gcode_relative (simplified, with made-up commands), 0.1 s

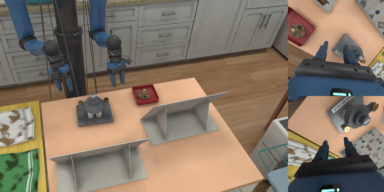R 408 33 1049, 30 23 -93, 20 93 30, 50. L 369 308 1049, 35 10 -93, 62 -77 15, 50. Base. Camera 1489 264 2040, -71 12 -69, 10 99 8

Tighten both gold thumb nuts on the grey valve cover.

T2 G91 G1 X0.0 Y0.3 Z0.8
